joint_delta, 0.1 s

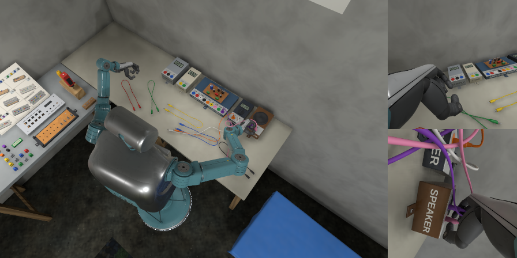R joints 68 49 -99 82 -7 -67 51, 595 -464 85, 24 -85 -47, 97 20 14, 7, tips 18 32 107, 18 63 108, 7 44 72. L joints 41 33 13 94 58 -100 13, 523 356 265, -1 -50 -87, -100 2 0, 9, tips 17 -30 106, 18 -64 108, 6 -43 74. Torso joints 374. Base. Camera -187 -461 1527, 38 22 -90, 45 -89 -3

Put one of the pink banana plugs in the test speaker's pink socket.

R500500500499500500500504t500498500i500503500m499501504 L500500500500500500500501t500500500i500500500m500500500 B500500500
